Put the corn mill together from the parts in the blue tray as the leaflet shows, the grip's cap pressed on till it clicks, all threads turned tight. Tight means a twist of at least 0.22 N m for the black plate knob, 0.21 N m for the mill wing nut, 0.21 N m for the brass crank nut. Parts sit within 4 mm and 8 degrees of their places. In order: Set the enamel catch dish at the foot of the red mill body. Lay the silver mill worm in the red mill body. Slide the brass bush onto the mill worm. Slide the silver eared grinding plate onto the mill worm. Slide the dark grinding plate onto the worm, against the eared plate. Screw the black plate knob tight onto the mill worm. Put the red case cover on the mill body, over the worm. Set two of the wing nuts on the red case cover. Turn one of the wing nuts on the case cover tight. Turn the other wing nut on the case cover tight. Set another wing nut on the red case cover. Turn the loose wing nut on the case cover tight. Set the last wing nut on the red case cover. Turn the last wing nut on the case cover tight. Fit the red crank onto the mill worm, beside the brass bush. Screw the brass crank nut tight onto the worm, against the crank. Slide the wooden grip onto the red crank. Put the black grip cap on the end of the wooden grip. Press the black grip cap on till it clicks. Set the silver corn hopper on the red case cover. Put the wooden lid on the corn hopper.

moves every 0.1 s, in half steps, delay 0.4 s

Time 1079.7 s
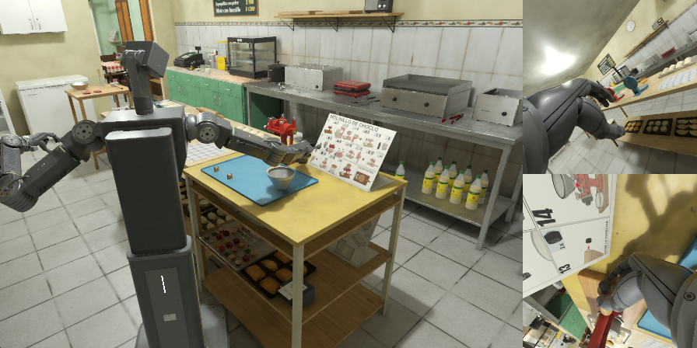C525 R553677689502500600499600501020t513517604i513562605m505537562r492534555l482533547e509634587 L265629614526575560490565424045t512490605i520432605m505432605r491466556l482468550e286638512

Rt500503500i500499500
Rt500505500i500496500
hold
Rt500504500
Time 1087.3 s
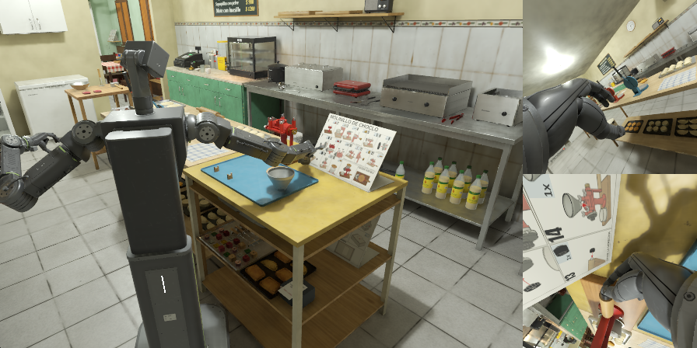C525 R556677687502499600499600501000t513533604i514547605m505536558r492534550l482534546e509634586 L265629614526575560490565424045t512490605i520432605m505432605r491466556l482468550e286638512

Rm500500502
hold
hold
hold
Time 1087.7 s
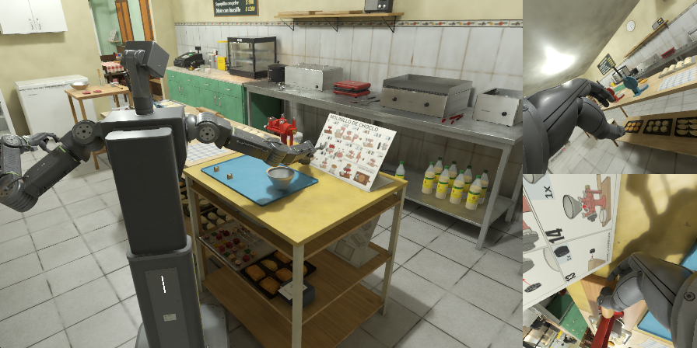C525 R556677687502499600499600501020t513517605i513562605m505537561r492534555l482533550e509634586 L265629614526575560490565424045t512490605i520432605m505432605r491466556l482468550e286638512

R494498505
R487498510
R483498515500498500500
R483498515
hold
R493498503
hold
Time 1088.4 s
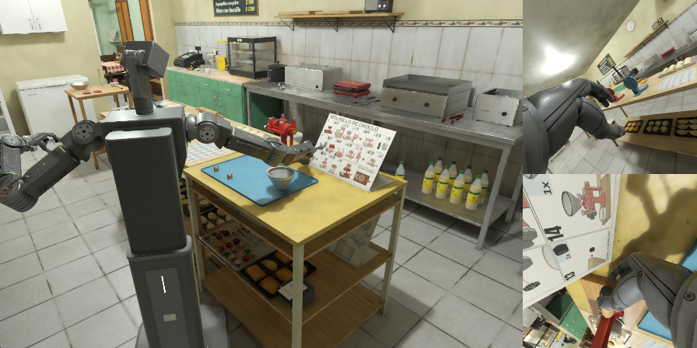C525 R555677687502499600499600501020t513516605i513562605m505536562r492534555l482533550e509634586 L265629614526575560490565424045t512490605i520432605m505432605r491466556l482468550e286638512

hold
hold
Rt500506500i500496500
hold
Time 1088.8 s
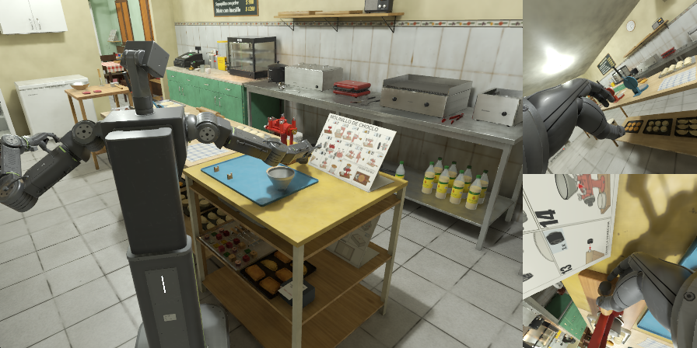C525 R553677690501499600499600501020t513516605i513562605m505536562r492534555l482533550e509634587 L265629614526575560490565424045t512490605i520432605m505432605r491466556l482468550e286638512

Ri500496500
Rt500505500i500496500
Rt500504500i500496500
Rt500504500i500496500
Rt500505500i500501500
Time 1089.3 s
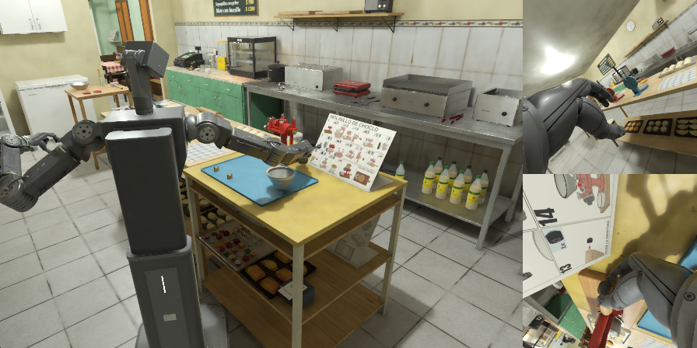C525 R553677690501499600499600501014t513521605i513559605m505536562r492534555l482533550e509634587 L265629614526575560490565424045t512490605i520432605m505432605r491466556l482468550e286638512

Rt500502499i500497499
Rt501506498i501492498m500500499r500500499l500500499
Rt501507498i501490498m500500497r500500497l501500498
hold
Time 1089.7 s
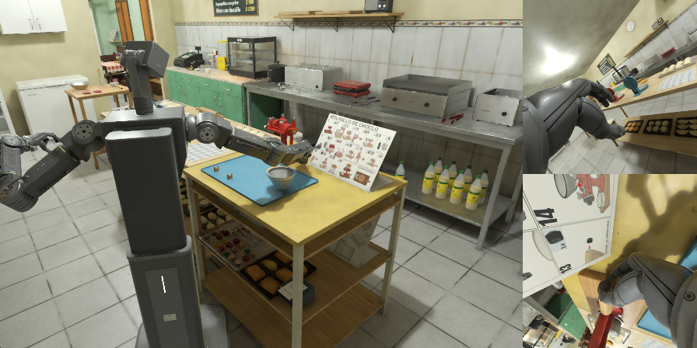C525 R553677690501499600499600501009t513525605i513557606m505536562r492534555l482533550e509634587 L265629614526575560490565424045t512490605i520432605m505432605r491466556l482468550e286638512

Rt501508498m500500497l501500498
R502498499m500500497r500500498l500500498
R504498500r500500498l500500498
R505498502t501508497i501491497m500500497r500500498l500500498
R505498502t501509497r500500498l500500498
R505498502i501490497m500500498r500500498
Rm500500498r500500498l500501498
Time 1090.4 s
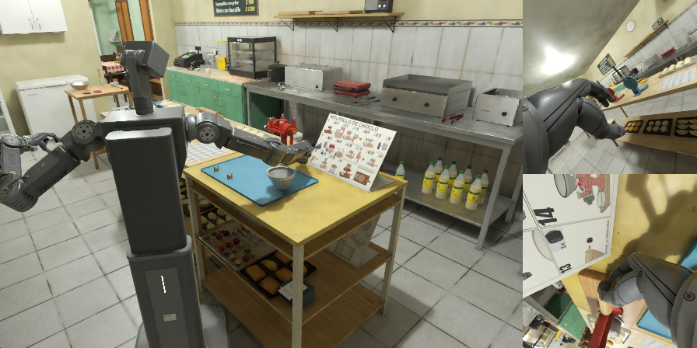C525 R553677690501499600499600501007t513526604i513556605m505537558r492534552l483533547e509634587 L265629614526575560490565424045t512490605i520432605m505432605r491466556l482468550e286638512

Rr500501498
Rt502510497i502489497m500501498
Rl500501499
Rr499501499
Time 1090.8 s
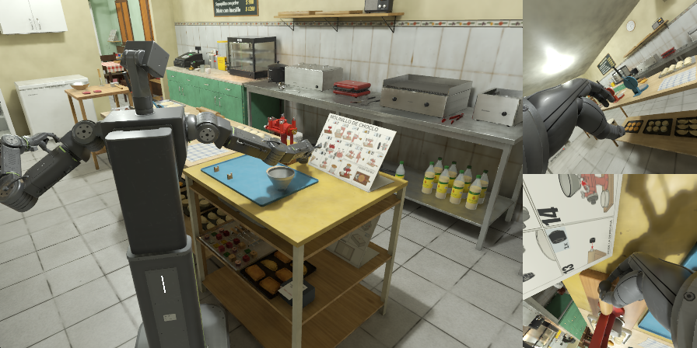C525 R554677690501499600499600501007t512527604i512555605m505537555r492534550l482533545e508634589 L265629614526575560490565424045t512490605i520432605m505432605r491466556l482468550e286638512

Rt502511497i502488497
R502498495
R504498494t502512497r500501499
R506498493i501487496
R507498490t503514495i502485495
R507500490t503515494i502483494
R499498498t504516494i503483494
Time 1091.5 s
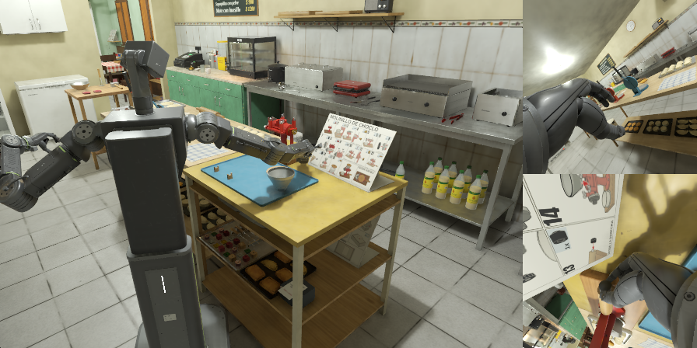C525 R554677691501499600499600501007t512527604i513555605m505538553r491535547l482535543e508634590 L265629614526575560490565424045t512490605i520432605m505432605r491466556l482468550e286638512

hold
hold
hold
hold
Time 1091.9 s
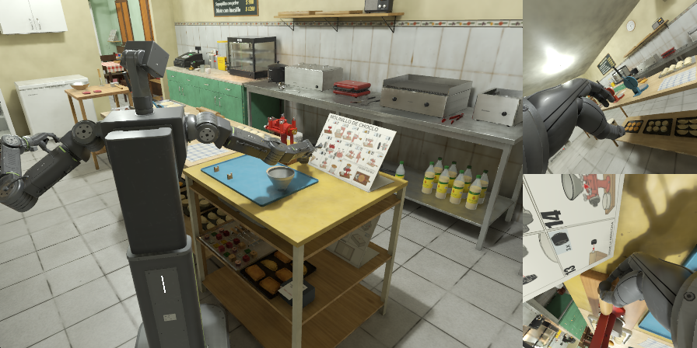C525 R554677690501499600499600501007t512527604i512555605m505538553r492536547l482535543e508634590 L265630614526575560490565424045t512490605i520432605m505432605r491466556l482468550e286638512

hold
Rt502510497i502489497
Rt500502499i500497499
Rt500499500i500501500
Rt500499500i500501500
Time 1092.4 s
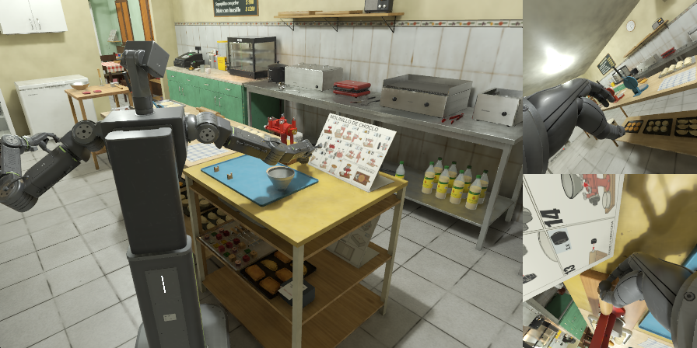C525 R554677690501499600499600501009t512526604i512557605m505538553r492536547l482535543e508634590 L265629614526575560490565424045t512490605i520432605m505432605r491466556l482468550e286638512

Rt500498500i500501500
Rt500498500i500502500
Rt501491500i500507500m500499502r500500501l500500501
Rt501489500i500509500m500499506r500498505l501498502
Ri500506500m500498506r500499504l500498504
Ri500502500m500499506l500499503
Rm500500504r500500502l500500502
Rm500501503
Rr500500502l500500501
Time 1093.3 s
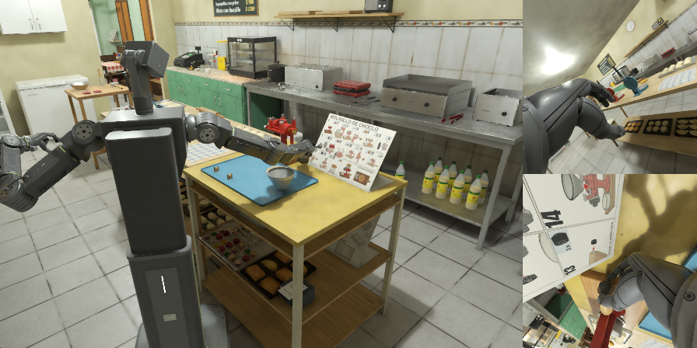C525 R554677690501499600499600501022t512516604i513565605m505536556r492534549l482534544e508634590 L265629614526575560490565424045t512490605i520432605m505432605r491466556l482468550e286638512

Rl500500501
Rr500500502l500500501
Rl501500501
Rr500500502l501500501
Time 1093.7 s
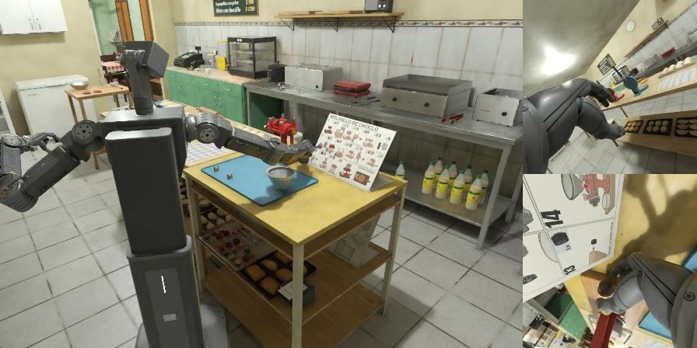C525 R554677690501499600499600501025t513514604i513566605m505536562r492534552l482533547e508634590 L265629614526575560490565424045t512490605i520432605m505432605r491466556l482468550e286638512

Rl500500501
Rt500501501i500499500l500500502
Rt500504501i500495500l500500501
hold
Rt500505500i500495500r500499500
Rt500505500i500495500
Rt500505500i500495500
Rt500505500i500495500
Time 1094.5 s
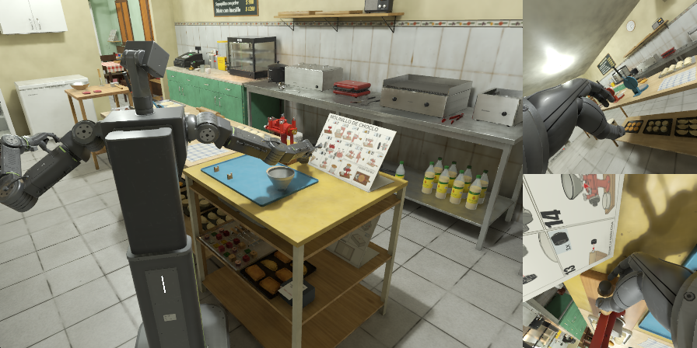C525 R554677690501499600499600501020t513516605i513562605m505537562r492534555l482533550e508634590 L265629614526575560490565424045t512490605i520432605m505432605r491466556l482468550e286638512

Rt500505500i500495500
Rt500505500i500499500
Rt500505500
Rt500502499i500497499
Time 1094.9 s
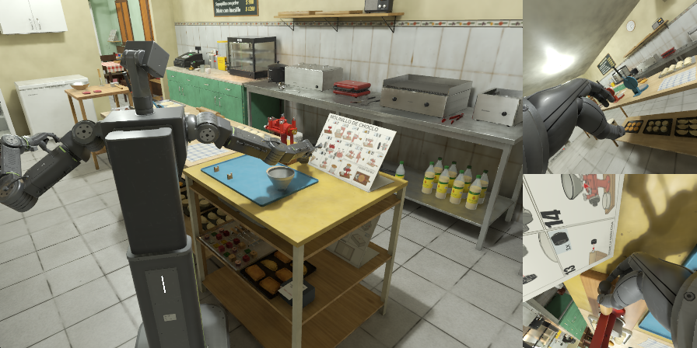C525 R554677690501499600499600501013t513521605i513558605m505537562r492533555l482533550e508634590 L265629614526575560490565424045t512490605i520432605m505432605r491466556l482468550e286638512

Rt500505498i501491498
Rt500507497i501489497m500500497r500500498l501500498
hold
R501498497t501508498r500500497
R500498496m500500497l500500498
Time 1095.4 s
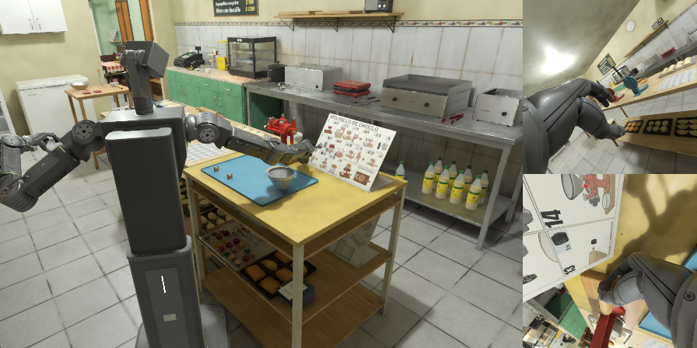C525 R554677690501499600499600501008t513526604i512556605m505537562r492533555l482533550e508634590 L265629614526575560490565424045t512490605i520432605m505432605r491466556l482468550e286638512

R497498495i501490498r500500498
Rt501509498m500500497r500500498l500500498
R497498495m500500497r500500498l501500498
R497498495i502489497r500500498
Ri501490497l500500499
Rt501504499i501496499
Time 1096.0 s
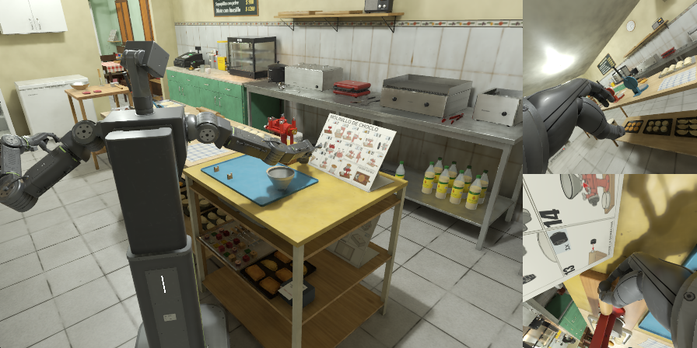C525 R554677690501499600499600501007t512526604i512555606m506537557r492533551l482533546e508634589 L265629614526575560490565424045t512490605i520432605m505432605r491466556l482468550e286638512

Rt500499500i500501500m500500501r500500501l500500501
Ri500501500
Rt500498500i500501500
Rt500498500i500502500
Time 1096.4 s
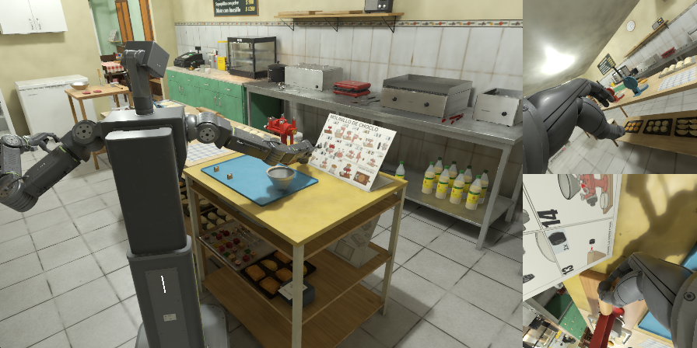C525 R554677690501499600499600501008t512526604i512555606m506537554r492533550l482533545e508634589 L265629614526575560490565424045t512490605i520432605m505432605r491466556l482468550e286638512

Rt500496500i500504500
Rt500491500i500508500m500500502r500500502l500500501
Rt500490500m500500505l500500502
Rm500500505l500500503
Rm500500504r500500502
hold
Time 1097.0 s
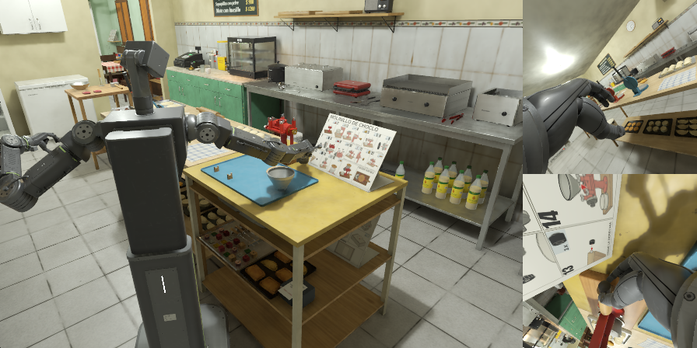C525 R554677690501499600499600501016t512520605i512561606m506537556r492533551l482533546e508634589 L265629614526575560490565424045t512490605i520432605m505432605r491466556l482468550e286638512

Rm500500502l500500501
Rr500500501l500500501
hold
Rr500501501
hold
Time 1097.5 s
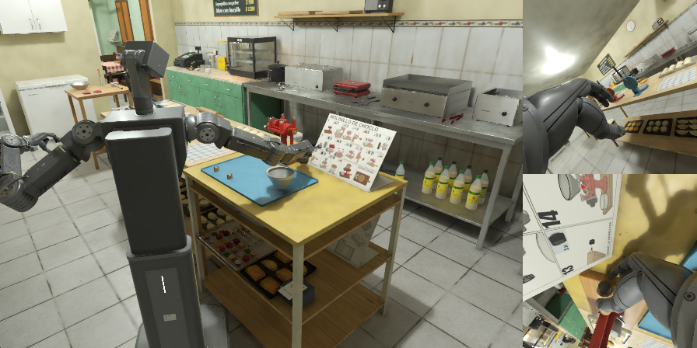C525 R554677690501499600499600501025t512513605i512565606m506537563r492533555l482533550e508634589 L265629614526575560490565424045t512490605i520432605m505432605r491466556l482468550e286638512

hold
R505498491t500499500i500501500
R509498482
R515498466
R516494453
R513472448
R506448451
R500430467500500500500
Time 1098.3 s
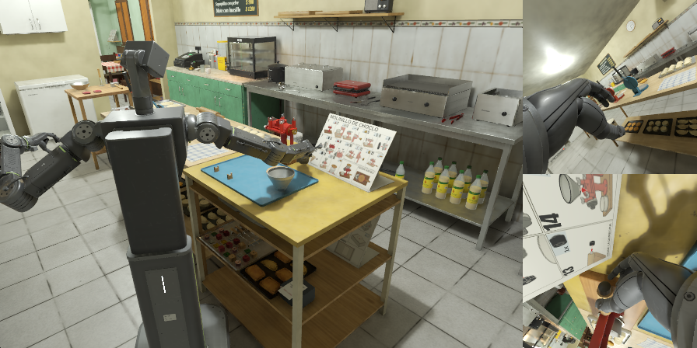C525 R555677688501499600499600501026t512512605i512566606m506537563r492534555l482533550e509634587 L265629614526575560490565424045t512490605i520432605m505432605r491466556l482468550e286638512

R497426484
R496438495
R496456500
R498474501
